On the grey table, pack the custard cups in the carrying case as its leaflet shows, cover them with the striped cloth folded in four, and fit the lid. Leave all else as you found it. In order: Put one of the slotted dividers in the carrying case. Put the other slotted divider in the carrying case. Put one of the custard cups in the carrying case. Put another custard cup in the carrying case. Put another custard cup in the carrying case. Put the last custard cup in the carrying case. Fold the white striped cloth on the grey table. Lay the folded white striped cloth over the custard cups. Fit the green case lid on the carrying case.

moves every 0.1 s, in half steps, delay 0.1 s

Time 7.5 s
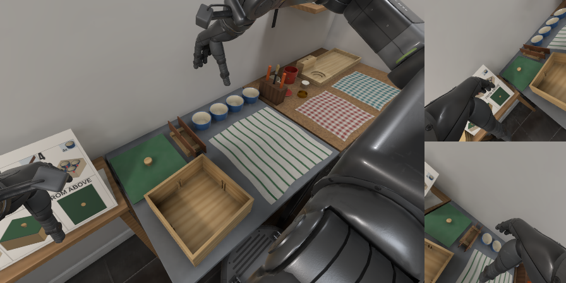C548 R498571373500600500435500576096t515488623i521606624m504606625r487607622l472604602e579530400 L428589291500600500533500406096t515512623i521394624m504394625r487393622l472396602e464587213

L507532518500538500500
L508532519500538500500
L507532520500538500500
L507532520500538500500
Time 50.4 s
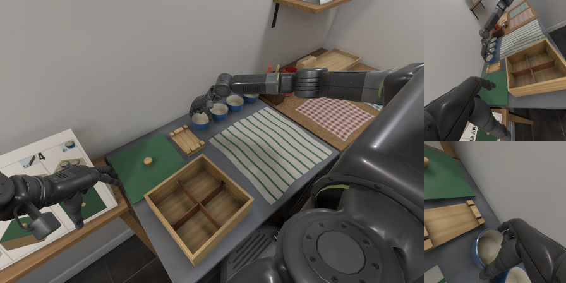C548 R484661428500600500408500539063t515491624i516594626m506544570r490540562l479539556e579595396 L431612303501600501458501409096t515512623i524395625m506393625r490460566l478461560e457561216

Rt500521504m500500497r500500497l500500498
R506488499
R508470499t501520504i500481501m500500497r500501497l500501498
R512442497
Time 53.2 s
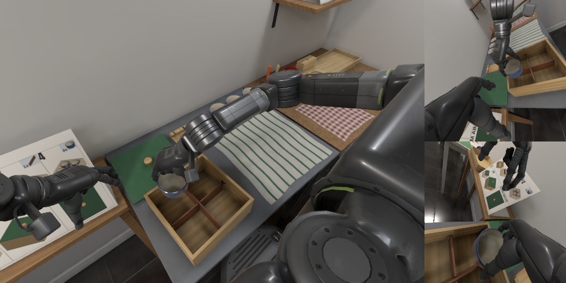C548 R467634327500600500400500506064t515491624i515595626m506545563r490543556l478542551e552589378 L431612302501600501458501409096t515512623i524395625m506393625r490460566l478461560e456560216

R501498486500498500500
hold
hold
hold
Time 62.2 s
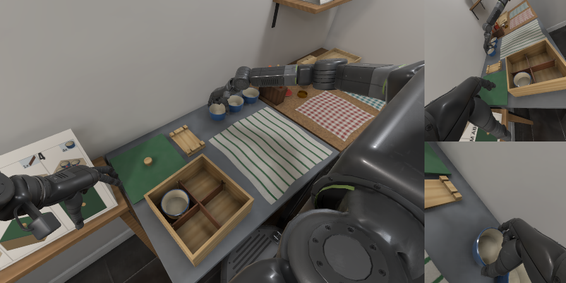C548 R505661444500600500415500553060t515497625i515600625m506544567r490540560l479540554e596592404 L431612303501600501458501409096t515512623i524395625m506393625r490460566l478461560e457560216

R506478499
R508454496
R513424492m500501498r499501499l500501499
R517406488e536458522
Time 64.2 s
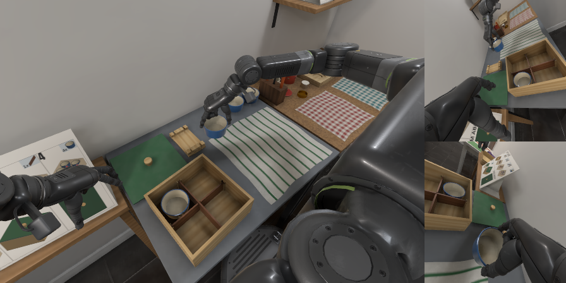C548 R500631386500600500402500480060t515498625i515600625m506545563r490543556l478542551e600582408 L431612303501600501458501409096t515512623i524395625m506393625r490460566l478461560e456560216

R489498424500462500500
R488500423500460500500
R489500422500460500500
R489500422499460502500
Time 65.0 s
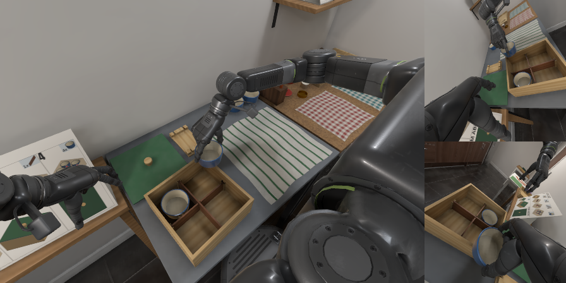C548 R494632354500600500428500431060t515498625i515600625m506545563r490543556l478542551e582584402 L431612303501600501458501409096t515512623i524395625m506393625r490460566l478461560e456560216

R490500417499460502500
R487498418499460502500
R488498413500460500500
R487498410500462500500
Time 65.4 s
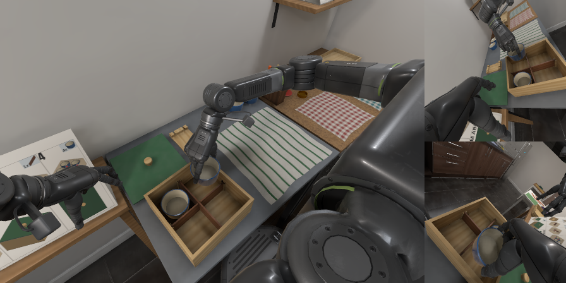C548 R491633337500600499450499413060t515498625i515600625m506545563r490543556l478542551e570586395 L431612303501600500458501409096t515512623i524395625m506393625r490460566l478461560e456560216

R487500405500462500500
R485500404499462502500e429498434
R485498404499462502500
R486498409502466501500
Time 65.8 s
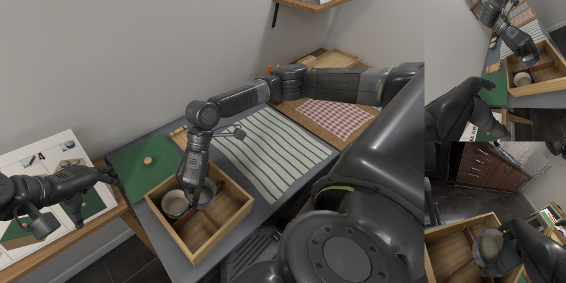C548 R488633318500600499476499403060t515498625i515600625m506545563r490543556l478542551e556587384 L431612302501600501458501409096t515512623i524395625m506393625r490460566l478461560e456560216

R490498427500476500500
R494498448499486502500
R499498474499494502500
hold
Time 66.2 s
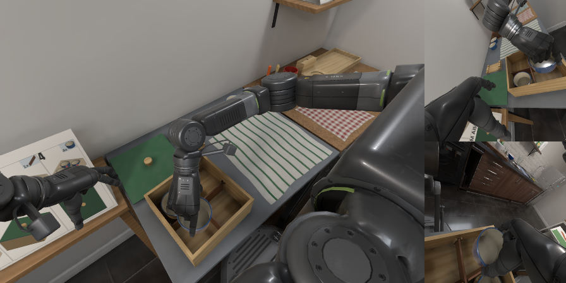C548 R485634303500600500494500400060t515498625i515600625m506545563r490543556l478542551e547587372 L431612302501600501458501409096t515512623i524395625m506393625r490460566l478461560e456560216

hold
R502496501500500500500
hold
hold
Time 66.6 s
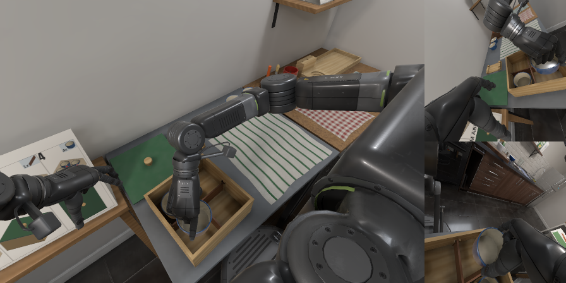C548 R485634302500600500495500400060t515498625i515600625m506545563r490543556l478542551e546587371 L431612303501600501458501409096t515512623i524395625m506393625r490460566l478461560e456560216

R503506500
R504522501
R504542501502498501500
R503558502
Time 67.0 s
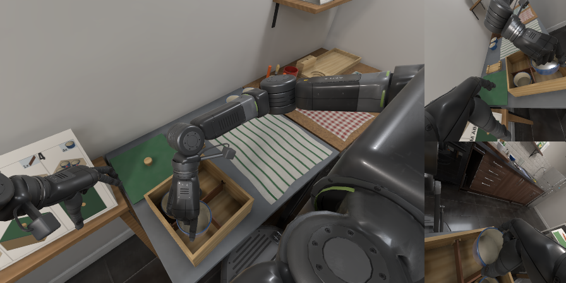C548 R485636302500600500495500400060t515498625i515600625m506545563r490543556l478542551e546588371 L431612302501600501458501409096t515512623i524395625m506393625r490460566l478461560e456560216

R503566500
R503570500e503530482
R503564500e503526482
R503552502e502522484
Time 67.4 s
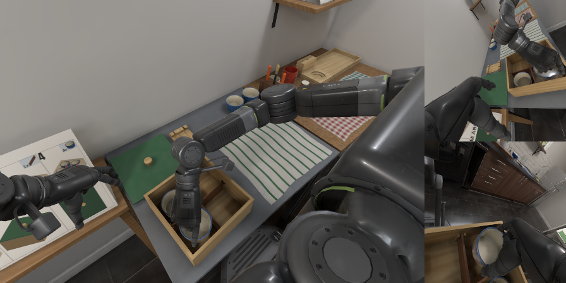C548 R485649302500600500496500400060t515498625i515600625m506545563r490543556l478542551e548594368 L431612302501600501458501409096t515512623i524395625m506393625r490460566l478461560e456560216

R502536501e502516484
R503528500e501512486
R503516500
hold
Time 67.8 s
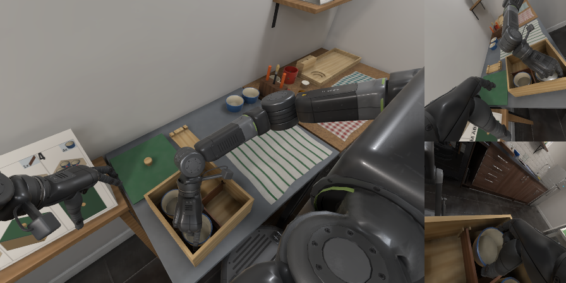C548 R485658302500600500496500400060t515498625i515600625m506545563r490543556l478542551e548598365 L431611302501600501458501409096t515512623i524395625m506393625r490460566l478461560e456560216

R503500500
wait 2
Rt500514502i500488503
R503496500t500504501i500496501
Rt500499500i501500500
R502494501t500499500i501500500
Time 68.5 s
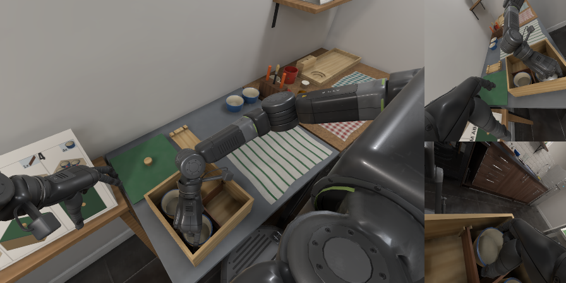C548 R485659302500600500496500400062t515496625i515602625m506545563r490543556l478542551e549598365 L431612302501600501458501409096t515512623i524395625m506393625r490460566l478461560e456560216

R503478502i500501499
R503456502t500500501i499502499
R502428501500502500500t500495499i499505498m500499502r500499502l500499501
R503408502t500494499i500507498m500499506r500499504l500499502
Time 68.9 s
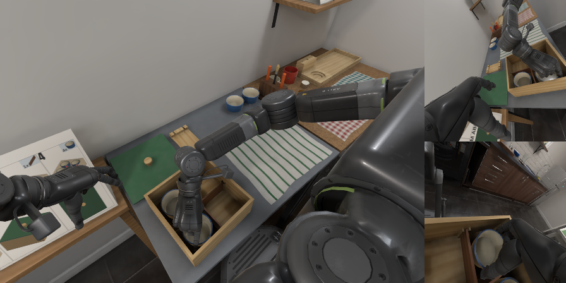C548 R485655302500600500496500400063t515494624i515599626m506545563r490543556l478542551e548597366 L431612302501600501458501409096t515512623i524395625m506393625r490460566l478461560e456560216

R505402506m500498507l501498505e489452524
R510408517498502499500i501504499m500499507r500499506l501499503e493452530
R516434542498510499500m500500506l501498505
R523460570500520500500r500499505l500499504
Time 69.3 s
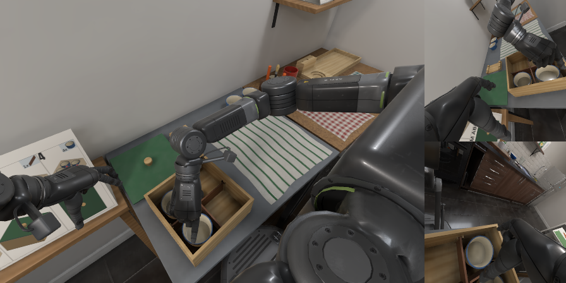C548 R486637303500600500495500400071t515488623i515605624m506543570r490541560l478540555e547588372 L431612302501600501458501409096t515512623i524395625m506393625r490460566l478461560e456560216

R530482593500530500500r500499503
R533494605500536500500r500500502l500500502
R533500605498540499500r500500501
R532502600498540499500
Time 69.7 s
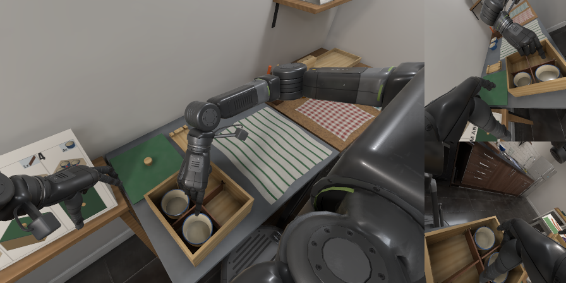C548 R491632321500600500476500403071t515488623i516606624m506543574r490540565l478539559e559586387 L431612303501600501458501409096t515512623i524395625m506393625r490460566l478461560e456560216

R531500596501540498500e576492555 L501498498
R530500593501540498500e574488548
R529500587500540500500e571488541
R528502586500542500500
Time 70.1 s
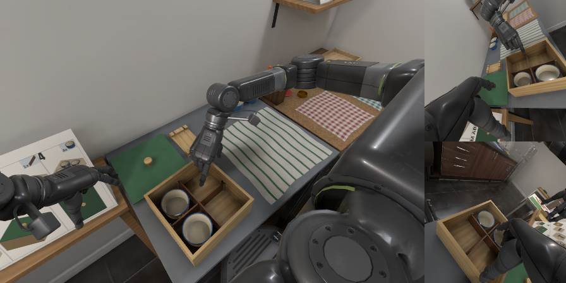C548 R497632340500600500449500414071t515488623i516606624m506543574r490540566l478539559e575585399 L431612303501600501458501409096t515512623i524395625m506393625r490460566l478461560e456560216

R527500583500540500500
R527500583500540500500
R527500583500540500500
R525500579500540500500
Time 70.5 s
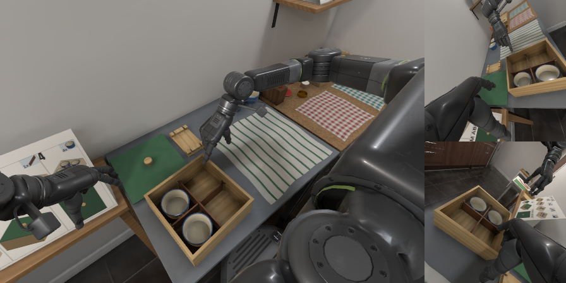C548 R502633358500600499427500432071t515488623i516606624m506543574r490540566l478539559e590584405 L431612303501600501458501409096t515512623i524395625m506393625r490460566l478461560e456560216

R525500579500540500500
R527500578501540498500
R527500580503540500500
R525500579502540501500
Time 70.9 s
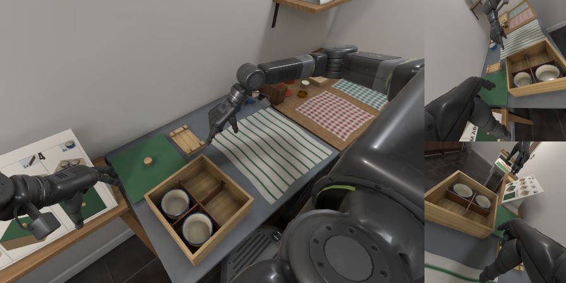C548 R507633374500600499410500455071t515488623i516606624m506543574r490540566l478539559e602583408 L431612303501600501458501409096t515512623i524395625m506393625r490460566l478461560e456560216

R525500579500540500500
R525500579500542500500e542488504
R527500580500542500500
R527500580500540500500
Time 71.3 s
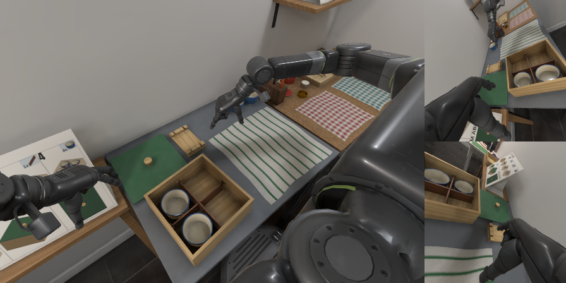C548 R511633391500600499401500483071t515488623i516606624m506543574r490540566l478539559e612582409 L431612303501600501458501409096t515512623i524395625m506393625r490460566l478461560e456560216

R527500583500540500500
R528500586503540500500
R528500586502540501500
R529500587500540500500
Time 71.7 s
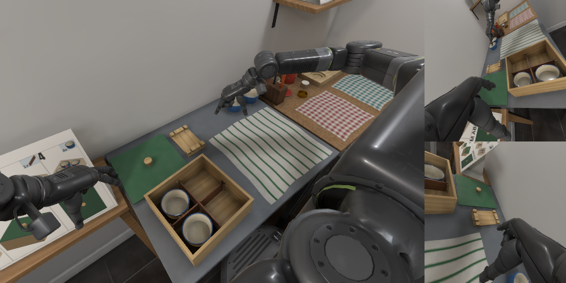C548 R517634408500600500401500511071t515488623i516606624m506543574r490540566l478539559e619581409 L431612303501600501458501409096t515512623i524395625m506393625r490460566l478461560e456560216

R530502590500540500500
R529500594500540500500
R532500600500542500500e509490502
R533502603501540498500
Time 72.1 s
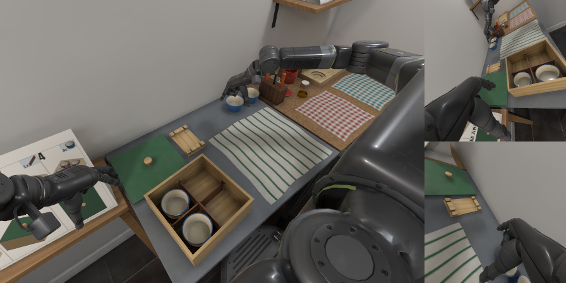C548 R523634429500600499409500542071t515488623i516606624m506543574r490540566l478539559e623580409 L431612303501600501458501409096t515512623i524395625m506393625r490460566l478461560e456560216

R529512607503538500500
R522526607502536501500
R510548593500524500500
R499562572500510500500
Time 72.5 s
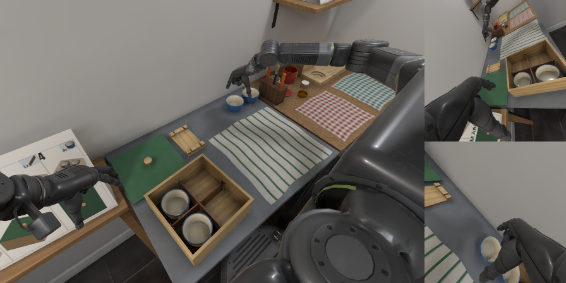C548 R528637448500600499422500563071t515488623i516606624m506543574r490540566l478539559e621580409 L431612303501600501458501409096t515512623i524395625m506393625r490460566l478461560e456560216

R491560546
R489546524
R494524508503500500500
hold
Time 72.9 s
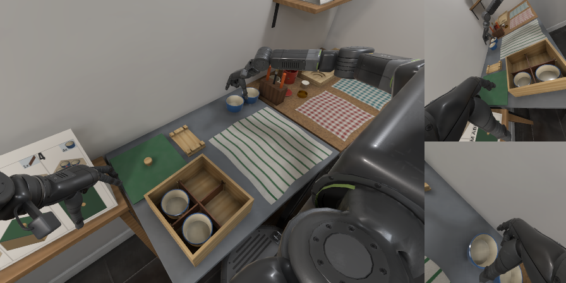C548 R526649459500600499425501566071t515488623i516606624m506543574r490540566l478539559e614585408 L431612303501600500458501409096t515512623i524395625m506393625r490460566l478461560e456560216

R503500500
hold
hold
R501512498
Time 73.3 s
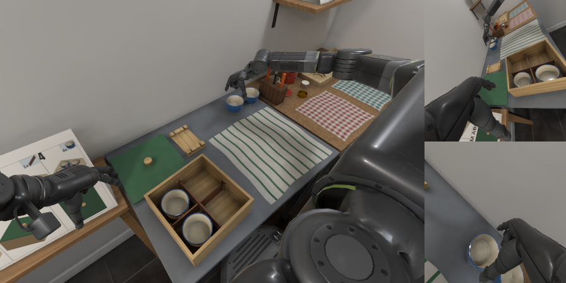C548 R526650459500600500425500566071t515488623i516606624m506543574r490540566l478539559e613586408 L431612303501600501458501409096t515512623i524395625m506393625r490460566l478461560e456560216

R500526500
R500538500
R500540500
R501538498502500501500e488512496
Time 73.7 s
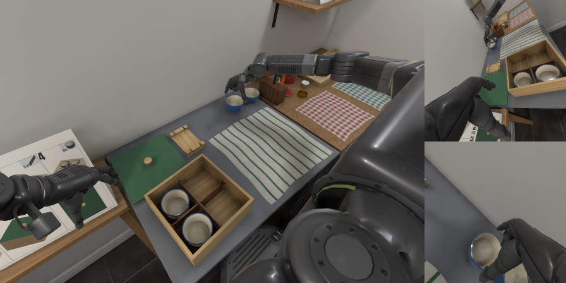C548 R526655459500600500425500566071t515488623i516606624m506543574r490540566l478539559e611588407 L431612303501600501458501409096t515512623i524395625m506393625r490460566l478461560e456560216

R501532498
R501518498
R503506500
hold
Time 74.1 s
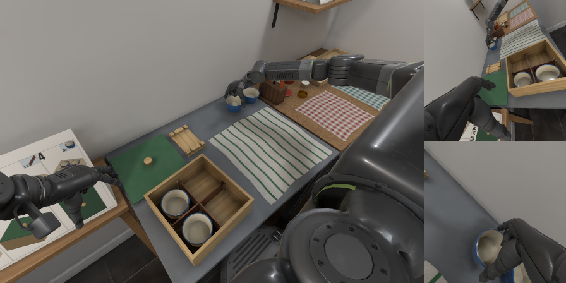C548 R526662459500600500425500566071t515488623i516606624m506543574r490540566l478539559e609590406 L431612303501600501458501409096t515512623i524395625m506393625r490460566l478461560e456560216

hold
Rt500507501i499498501
Rt500509501i499496501
Rt500507501
Rt500502501i500495502
Rt500508502i500488503m500500499r500500499l501500499
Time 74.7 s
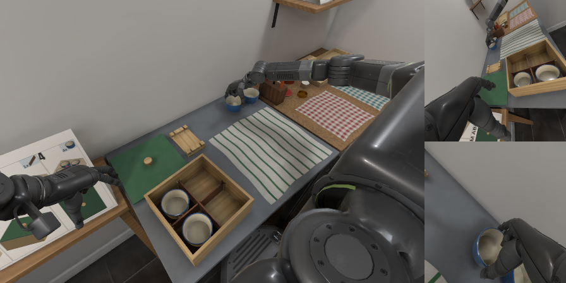C548 R526662459500600500425500566064t515494624i515603624m506543574r490540566l478539559e609590406 L431612303501600501458501409096t515512623i524395625m506393625r490460566l478461560e456560216

Rt501517503i501482504m500500497r500500497l501500497
Rt501523503i501478504
Ri501480503m500500497r500500497
Rt500522502m500500497r500500497l501500498
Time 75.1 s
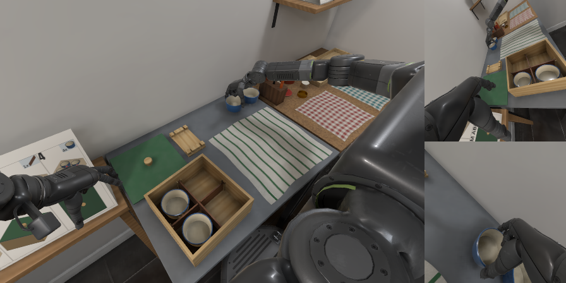C548 R526661459500600500425500566063t515494624i515601625m506543572r490540564l479539557e609590406 L431612303501600501458501409096t515512623i524395625m506393625r490460566l478461560e456560216

Rm500500497l501501498
Rm500500497r500500497l500501498
Rm500500497r500500497l500500498
R503488500
R505470496t501521502m500500497r500501497l500501498
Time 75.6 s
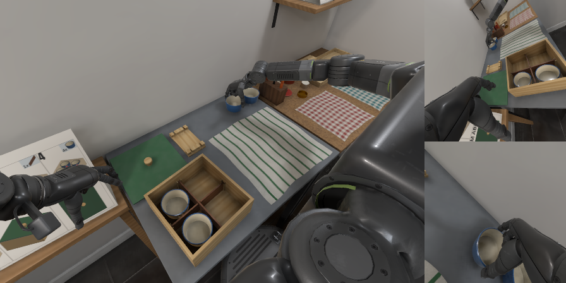C548 R526661459500600500425500566062t514495624i515600625m506544567r490540559l479540554e609590406 L431612303501600501458501409096t515512623i524395625m506393625r490460566l478461560e456560216

R509442494
R514418488
R516400482m500501498r500501499l500501499
R512394474498498499500
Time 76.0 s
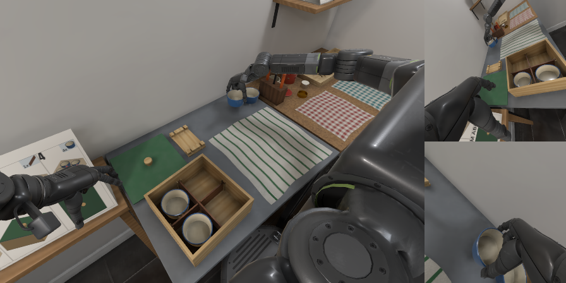C548 R528647457500600501425499566062t514495624i515600625m506544564r490541557l479541552e617584408 L431612303501600501458501409096t515512623i524395625m506393625r490460566l478461560e456560216

R503406460498492499500e530458510
R491424438498484499500t502521502r499501499l500500499
R482450424498474499500
R477472418499464502500
